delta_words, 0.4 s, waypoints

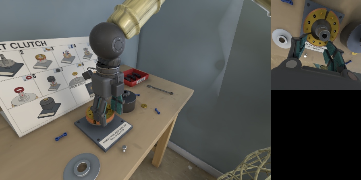R -62 290 330, 0 100 0, 60 0 80, 63. Camera 375, 5 50 86, 100 -10 0

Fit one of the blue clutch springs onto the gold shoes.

R up 14 tipaway 0 close 17
